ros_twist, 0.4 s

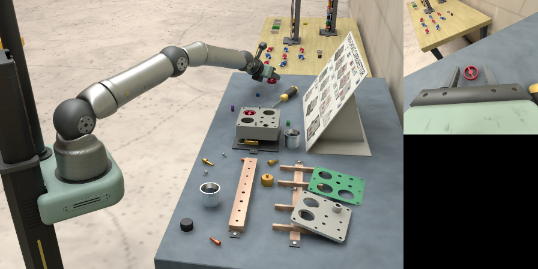R 901 311 31, 78 33 -53, 38 -92 0, 52. Base. Camera -150 -1234 746, 37 80 -47, 90 -44 -4

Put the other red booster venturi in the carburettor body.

twist: {linear: {x: 0.001, y: 0.001, z: -0.027}, angular: {x: 0.00, y: 0.00, z: 0.00}}
gripper: {position: 0.052}
cmd_vel: {linear: {x: 0.000, y: 0.000}, angular: {z: 0.000}}
